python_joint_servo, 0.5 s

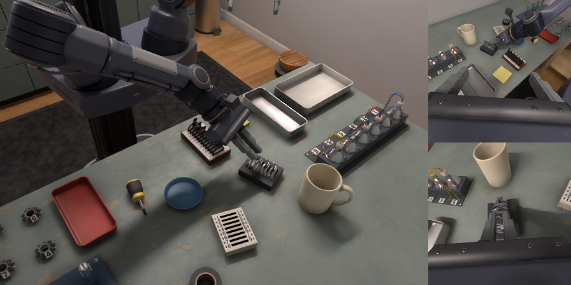R joints 18 56 41 108 43 -40 111, 600 -43 75, 74 24 -63, 15 -97 -20, 11. L joints 19 -14 -2 127 46 55 75, 370 200 283, 51 -67 -54, -81 -59 -2, 110. Torso joints 530. Camera 873 -530 666, -44 54 -72, 73 68 5
right.servo_j([0.306, 0.985, 0.718, 1.880, 0.756, -0.703, 1.934])
right.gripper.move(0.011)
left.servo_j([0.338, -0.249, -0.034, 2.208, 0.807, 0.961, 1.303])
left.gripper.move(0.110)
torso.move(0.530)

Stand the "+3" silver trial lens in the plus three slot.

right.servo_j([0.240, 0.813, 0.688, 1.832, 1.064, -0.713, 1.806])
right.gripper.move(0.000)
